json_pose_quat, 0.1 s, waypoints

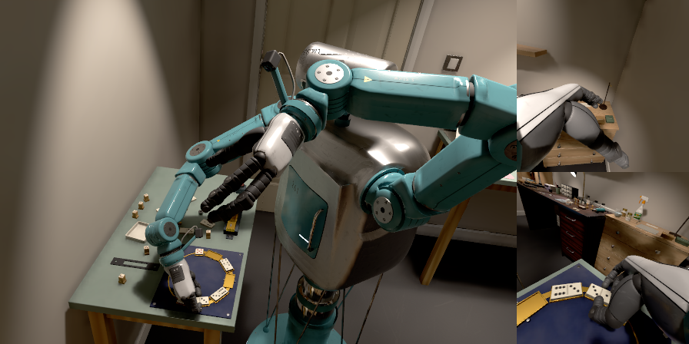R 425 19 9, -42 8 -90, 25 97 -3, 10, tips 18 28 107, 18 63 108, 6 44 68. L 493 276 583, 77 -25 -59, -33 -94 -3, 96, tips 15 12 123, 21 -106 124, 4 -106 125. Base. Camera 635 672 863, -40 -75 -52, -91 41 9
{"right": {"position": [0.425, 0.019, 0.009], "rotation": [0.221, -0.126, -0.967, -0.012], "gripper": 0.010, "thumb": [0.018, 0.028, 0.107], "index": [0.018, 0.063, 0.108], "middle": [0.006, 0.044, 0.068]}, "left": {"position": [0.493, 0.276, 0.583], "rotation": [0.064, 0.877, -0.154, 0.450], "gripper": 0.096, "thumb": [0.015, 0.012, 0.123], "index": [0.021, -0.106, 0.124], "middle": [0.004, -0.106, 0.125]}, "base": [0.000, 0.000, 0.000]}

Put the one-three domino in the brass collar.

{"right": {"position": [0.425, 0.019, 0.008], "rotation": [0.232, -0.123, -0.965, -0.027], "gripper": 0.007, "thumb": [0.018, 0.030, 0.106], "index": [0.019, 0.058, 0.106], "middle": [0.006, 0.044, 0.067]}, "left": {"position": [0.492, 0.276, 0.583], "rotation": [0.064, 0.877, -0.154, 0.451]}, "base": [0.001, 0.000, 0.001]}
